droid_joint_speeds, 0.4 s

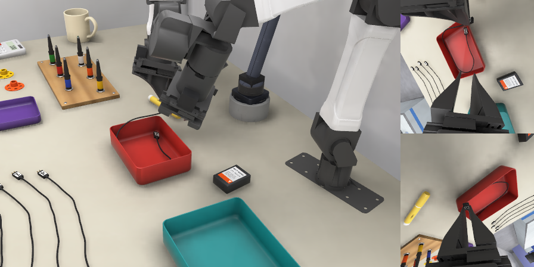R joints 58 -3 116 52 104 91, 224 -28 83, 32 8 -94, 53 81 25, 11. L joints 30 -7 114 55 76 72, 279 80 133, 15 -37 -92, -61 70 -37, 25. Camera 728 663 557, -55 -64 -54, -77 64 3

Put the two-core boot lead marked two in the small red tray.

[-0.06, 0.94, -1.09, 0.70, -0.07, 0.75, 0.90, -0.87, -1.16, 0.67, -0.12, 0.08, -0.09, 0.66]
